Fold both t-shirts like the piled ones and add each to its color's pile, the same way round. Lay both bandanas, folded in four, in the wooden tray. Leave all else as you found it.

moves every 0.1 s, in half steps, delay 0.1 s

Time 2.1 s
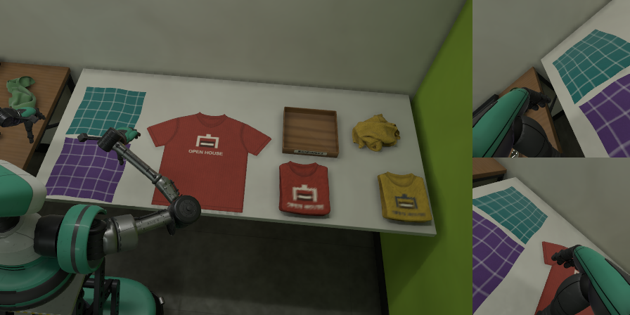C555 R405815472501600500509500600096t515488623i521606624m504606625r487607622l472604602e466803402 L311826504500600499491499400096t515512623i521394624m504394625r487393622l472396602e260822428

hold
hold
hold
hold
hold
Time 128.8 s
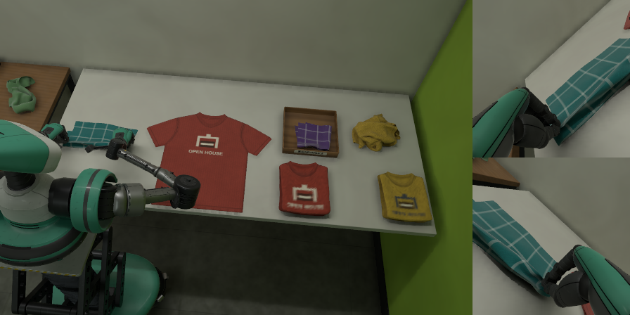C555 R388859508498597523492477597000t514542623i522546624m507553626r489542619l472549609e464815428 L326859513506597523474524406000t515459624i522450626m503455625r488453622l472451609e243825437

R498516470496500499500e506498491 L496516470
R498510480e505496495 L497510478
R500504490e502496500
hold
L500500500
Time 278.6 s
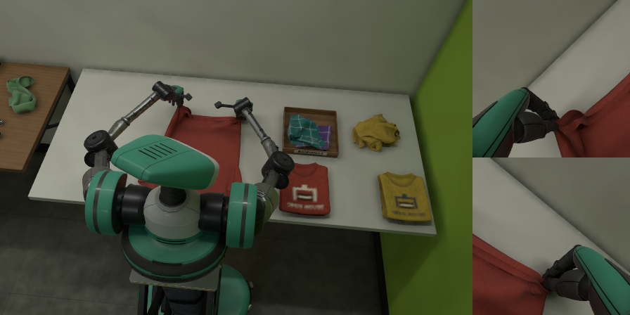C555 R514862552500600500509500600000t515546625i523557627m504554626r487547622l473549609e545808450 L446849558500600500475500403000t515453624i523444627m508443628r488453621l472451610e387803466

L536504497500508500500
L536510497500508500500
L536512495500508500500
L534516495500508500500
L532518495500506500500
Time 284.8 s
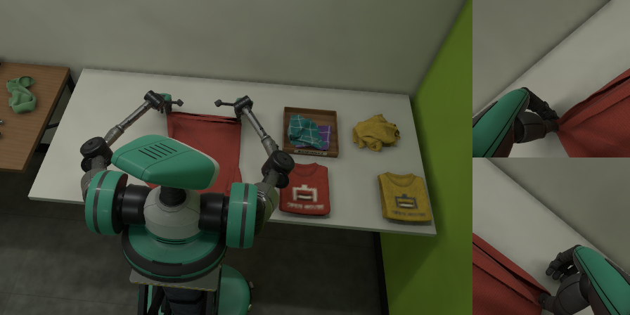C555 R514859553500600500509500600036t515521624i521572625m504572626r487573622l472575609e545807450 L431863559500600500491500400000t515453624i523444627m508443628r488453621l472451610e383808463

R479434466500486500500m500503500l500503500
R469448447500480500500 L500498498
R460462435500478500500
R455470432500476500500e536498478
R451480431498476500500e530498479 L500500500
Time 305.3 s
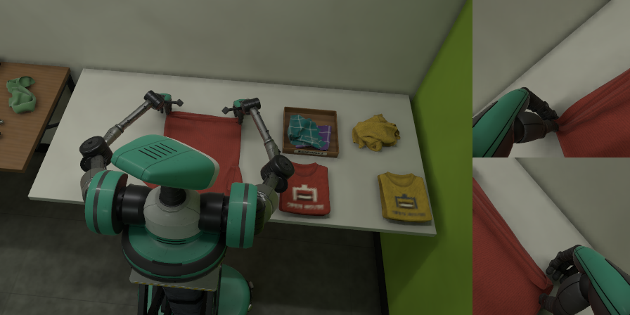C555 R513862552500600500474500597032t515523624i522571625m504569625r488569622l472570609e545812448 L431863559500600500491500400000t515453624i523444627m508443628r488453621l472451610e383807463

Rm500500501
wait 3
R505496505502504502500t500494500i500506500m500506499r500507500l500507500
R510494510506508501500t500490500i500510500m500511499r500511500l501509500
R517488513509512502500m500510500
R521484512511514502500l500505500
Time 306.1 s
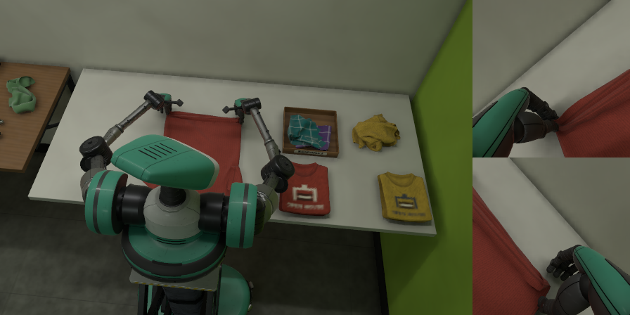C555 R515862553499600503478497597046t515517624i521577625m504577625r487578622l473579609e545812448 L431863559500600500491500400000t515453624i523444627m508443628r488453621l472451610e383807463

R524476507513514501500
R527474501511510502500
R526472497509508502500
R524472497508506500500
R516468497
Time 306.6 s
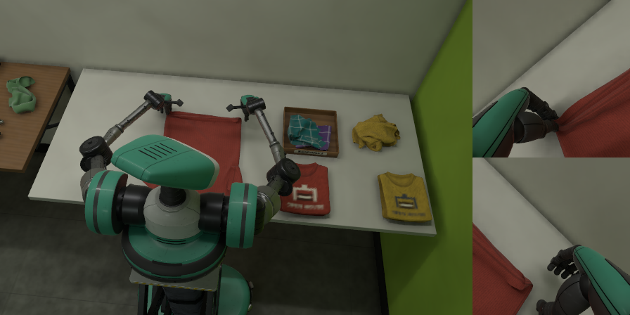C555 R520856554498599512487488598052t515514624i521580625m504581625r487580622l473582609e550812445 L431863559500600500491500400000t515453624i523444627m508443628r488453621l472451610e383807463

R509466496
R502466491
R501468484500500500500
R498472480
R498478480
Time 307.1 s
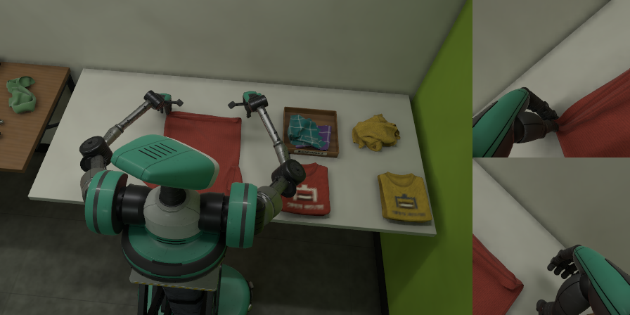C555 R522847552499599514488486598052t515514624i521580625m504581625r487580622l473582609e555811443 L431863559500600500491500400000t515453624i523444627m508443628r488453621l472451610e383807463

R499484486
R500488490
hold
R500496498
hold
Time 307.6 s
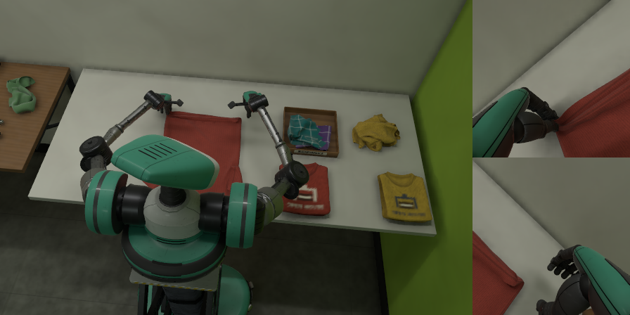C555 R522844549499599514488486598052t515514624i521580625m504581625r487580622l473582609e557811441 L431863559500600500491500400000t515453624i523444627m508443628r488453621l472451610e383807463

hold
R485498489498500500500t500501500r500499500
R468494476494500499500m500499500
R449492462487498499500e499494504
R435488452485496497500
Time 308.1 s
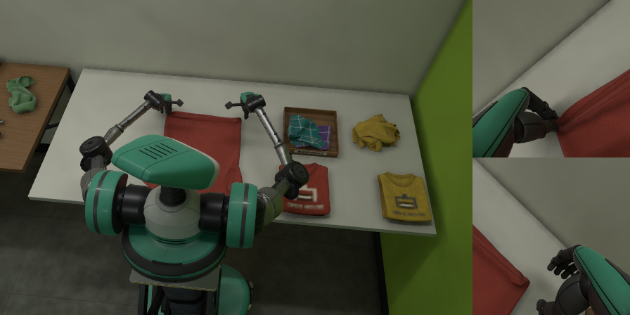C555 R518844546499599511488489599051t515514624i521580625m504580625r487580622l473582609e557811441 L431863559500600500491500400000t515453624i523444627m508443628r488453621l472451610e383807463

R428488448485494497500
R425492444487494499500
R429494443492494500500
R429498443494494499500
R429498443496492499500
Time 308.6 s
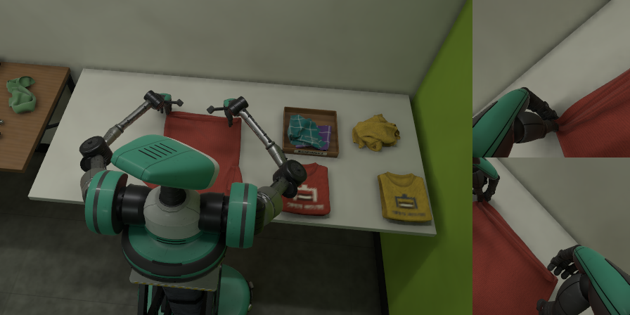C555 R500842532500600501483499599050t515515624i521580625m504580625r487580622l473582609e556811442 L431863559500600500491500400000t515453624i523444627m508443628r488453621l472451610e383807463

R427500442498490500500
R428500441500488500500
R428502441500488500500
R428500441500486500500e485506505
R429500443500486500500
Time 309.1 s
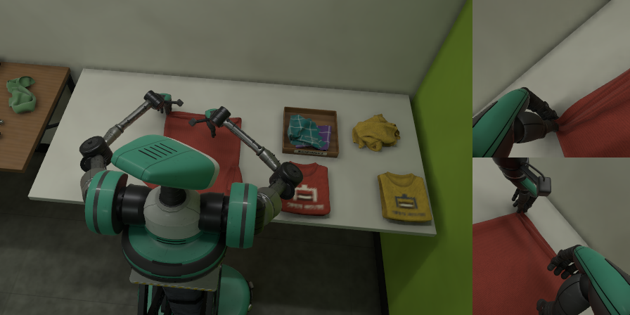C555 R481842517500600501475499597050t515515624i521580625m504580625r487580622l473582609e553815442 L431863559500600500491500400000t515453624i523444627m508443628r488453621l472451610e383807463

R429502443500484500500
R428504441498484500500
R428502441498484500500
R428502441500486500500
R428504441500486500500
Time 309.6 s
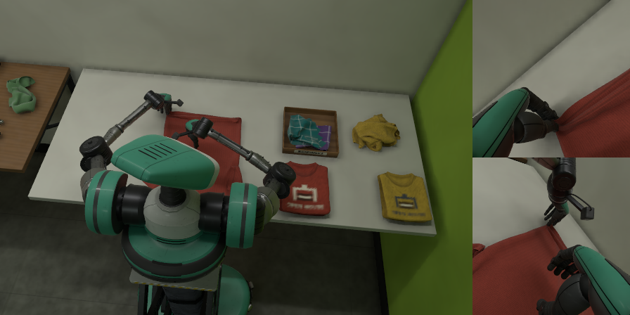C555 R463843502500600500462500592050t515515624i521580625m504580625r487580622l473582609e547817444 L431863559500600500491500400000t515453624i523444627m508443628r488453621l472451610e383807463

R427504444500486500500
R425506444500486500500
R425508446500488500500e454506514
R426510448500490500500
R428516450500492500500
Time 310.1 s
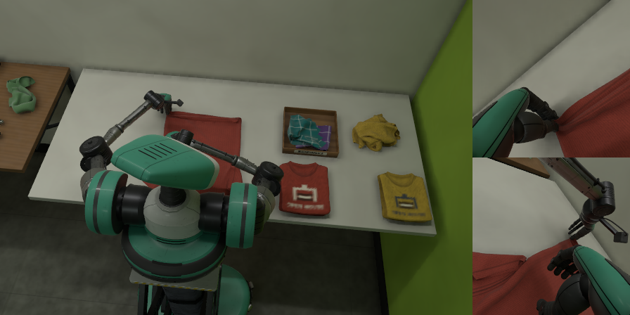C555 R445844488500600500451500587050t515515624i521580625m504580625r487580622l473582609e537820447 L431863559500600500491500400000t515453624i523444627m508443628r488453621l472451610e383807463

R431532453500492500500
R436544458500494500500
R444548465500496500500
R453546469500496500500
R464534477
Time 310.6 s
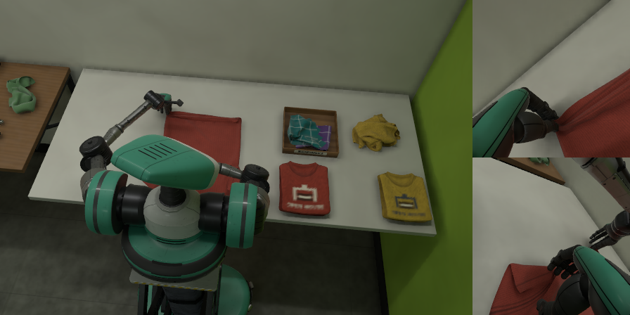C555 R428854478500600500447500585050t515515624i521580625m504580625r487580622l473582609e525824447 L431863559500600500491500400000t515453624i523444627m508443628r488453621l472451610e383807463

R474524485
R486512493
R495504497500500502500
hold
hold
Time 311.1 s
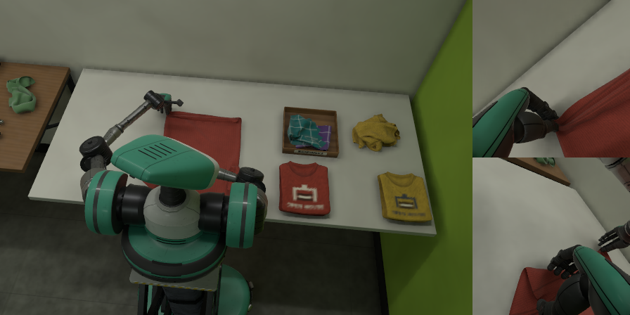C555 R424858475500600500446499584050t515515624i521580625m504580625r487580622l473582609e520827446 L431863559500600500491500400000t515453624i523444627m508443628r488453621l472451610e383807463

R500502500
R500506500
R502512498
R502514498
R502514498
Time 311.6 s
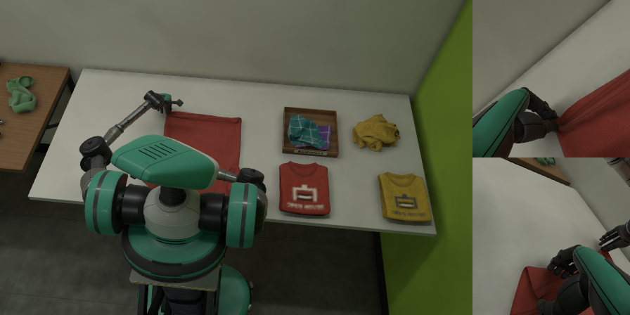C555 R424860475499600500446499584050t515515624i521580625m504580625r487580622l473582609e521827445 L431863559500600500491500400000t515453624i523444627m508443628r488453621l472451610e383807463

R502514498
R502516498
R500514498
R500512498
R502512498e504498501
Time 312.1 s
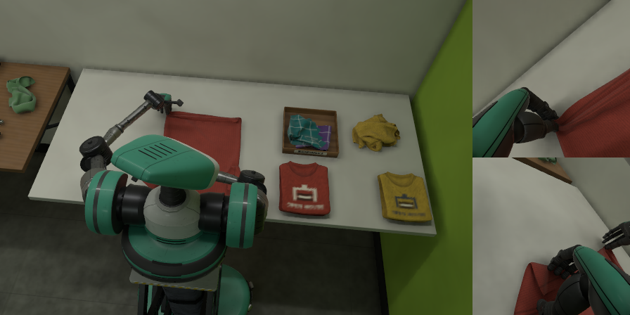C555 R424863474499600500446499584050t515515624i521580625m504580625r487580622l473582609e521828444 L431863559500600500491500400000t515453624i523444627m508443628r488453621l472451610e383807463

R502510498i500499500
R502510498
Ri499499500
hold
Rm500499501
Ri500499501
Rt500502501i500497501m500497501r500497500l500497500
